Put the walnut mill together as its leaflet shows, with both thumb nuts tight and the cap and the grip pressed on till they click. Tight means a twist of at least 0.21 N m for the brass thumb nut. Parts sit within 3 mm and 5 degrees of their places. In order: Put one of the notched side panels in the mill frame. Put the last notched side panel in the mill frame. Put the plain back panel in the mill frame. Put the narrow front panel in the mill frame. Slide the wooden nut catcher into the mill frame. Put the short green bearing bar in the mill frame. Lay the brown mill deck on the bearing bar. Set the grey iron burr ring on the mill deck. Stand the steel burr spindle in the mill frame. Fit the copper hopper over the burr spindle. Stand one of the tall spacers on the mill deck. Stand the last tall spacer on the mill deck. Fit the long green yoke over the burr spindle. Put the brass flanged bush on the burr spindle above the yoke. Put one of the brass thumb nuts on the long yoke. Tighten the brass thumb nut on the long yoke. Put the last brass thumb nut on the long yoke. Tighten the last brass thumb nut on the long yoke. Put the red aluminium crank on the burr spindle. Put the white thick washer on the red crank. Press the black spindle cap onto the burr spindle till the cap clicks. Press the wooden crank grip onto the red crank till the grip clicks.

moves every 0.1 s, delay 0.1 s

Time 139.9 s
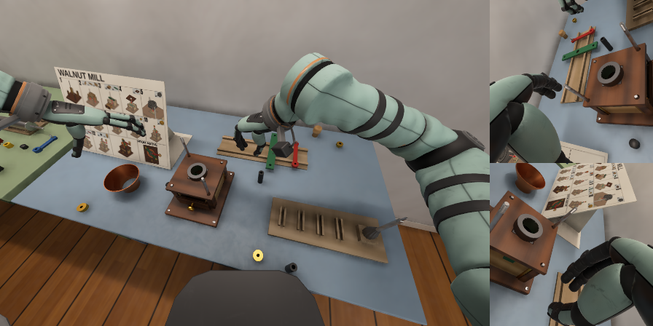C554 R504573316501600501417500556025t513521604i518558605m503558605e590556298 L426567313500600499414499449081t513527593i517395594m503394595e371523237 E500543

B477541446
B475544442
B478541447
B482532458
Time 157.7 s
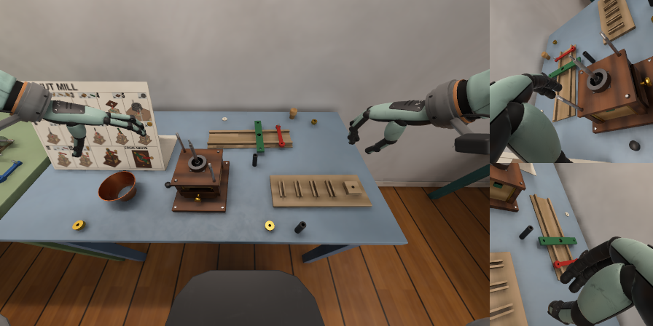C553 R564561309500600500442500582021t513523604i518557605m503556605e633537247 L427567314500600500414500449081t513527593i517395594m503394595e371524240 E500543

hold
hold
R500500498
hold
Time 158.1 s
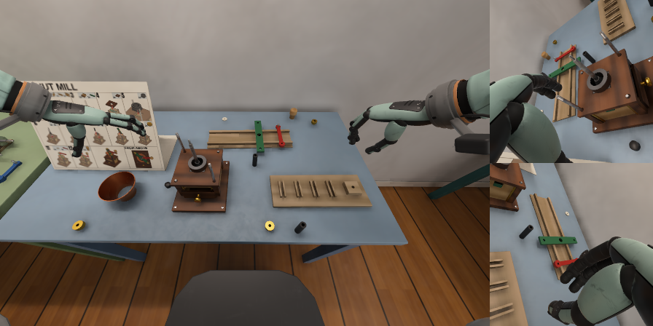C553 R564561309501600500442500582021t513523604i518557605m503556605e633537247 L427567314500600500414500449081t513527593i517395594m503394595e371524240 E500543

hold
hold
B499499503
B498496510
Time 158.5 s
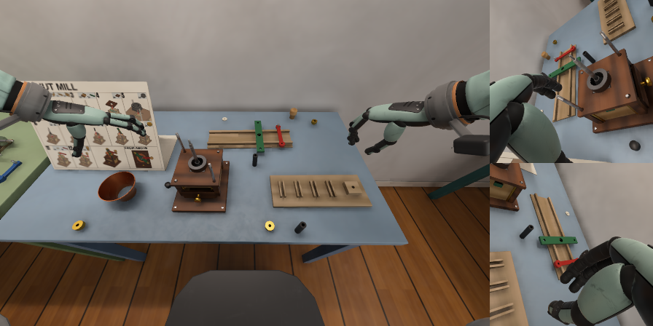C553 R563562309501600500442500582021t513523604i518557605m503556605e634537247 L427567314500600500414500449081t513527593i517395594m503394595e371524240 E500543

R501498498 B497491521
B495485533
B493481543
B492477552
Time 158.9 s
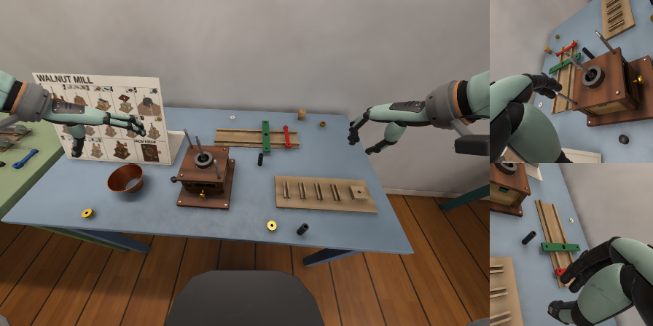C553 R564561309501600500442500582021t513523604i518557605m503556605e634536245 L427567313500600500414500449081t513527593i517395594m503394595e371523242 E500543

B491473560
B490470567
B490468572
B489467575
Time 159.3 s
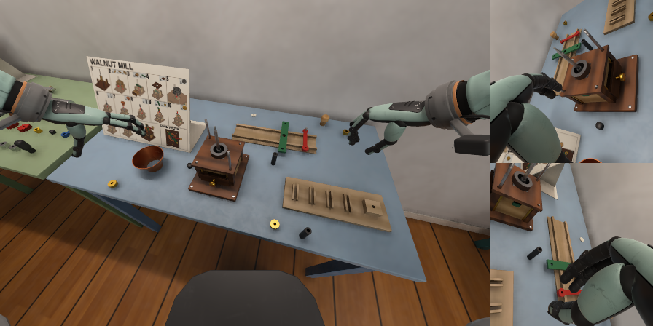C553 R564561309501600500442500582021t513523604i518557605m503556605e633537244 L427567314500600500414500449081t513527593i517395594m503394595e371524244 E500543

B489466576
B489466576
B490467574
B490469570
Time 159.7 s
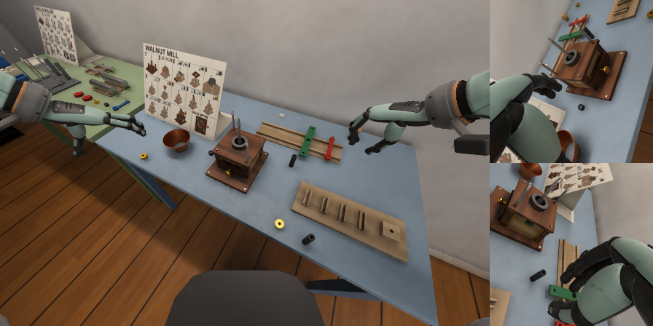C553 R564561309501600500442500582021t513523604i518557605m503556605e633537244 L427567314500600500414500449081t513527593i517395594m503394595e370524245 E500543

B490471565
B491474558
B493478550
B494482540
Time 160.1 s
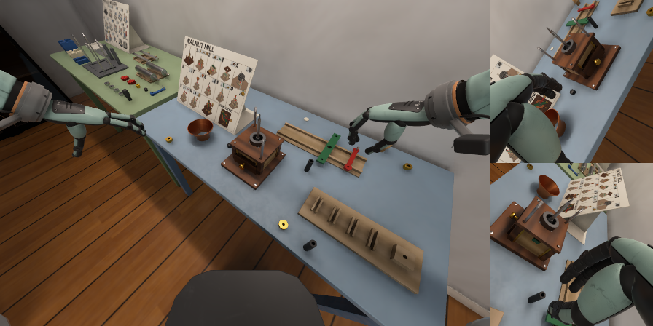C553 R564562309500600500442500582021t513523604i518557605m503556605e633537245 L427567314500600500414500449081t513527593i517395594m503394595e370524243 E500543

B495487529
B497492519
hold
hold
